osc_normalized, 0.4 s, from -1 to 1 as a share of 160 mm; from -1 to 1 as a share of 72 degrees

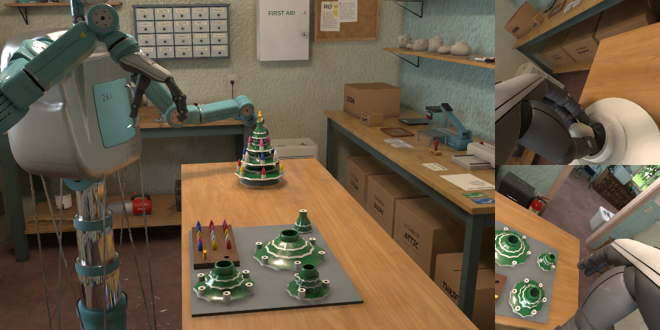R 429 -371 413, 0 0 -100, 100 0 0, 96, tips 15 -12 123, 21 106 124, 4 106 125. L 412 647 78, -1 -1 -100, -31 -95 1, 15, tips 16 -31 124, 24 -61 124, 6 -62 124. Base. Camera 921 -1424 619, -25 93 -28, 97 26 -2

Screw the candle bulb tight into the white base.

[0.000, 0.000, 0.000, 0.000, 0.000, 0.000, -1.00, 0.000, 0.000, 0.000, 0.000, 0.000, 0.000, 0.000, 0.000, 0.000, -0.001, -0.009, -0.004, -0.002, 0.000, -0.607, 1.00, 0.000, 0.000, 0.000, 0.000, 0.000, 0.000, 0.000, 0.000, 0.000, 0.000, 0.000, 0.000]
